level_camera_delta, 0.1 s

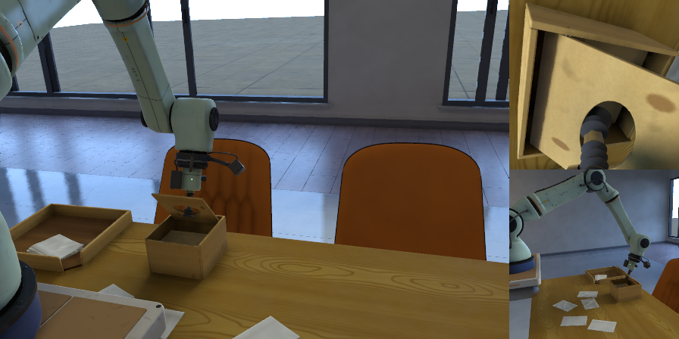R -152 414 845, -12 93 -36, 21 -33 -92, 40. Camera 506, -2 35 94, 100 5 0

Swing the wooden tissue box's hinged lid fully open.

R501495504483500506500
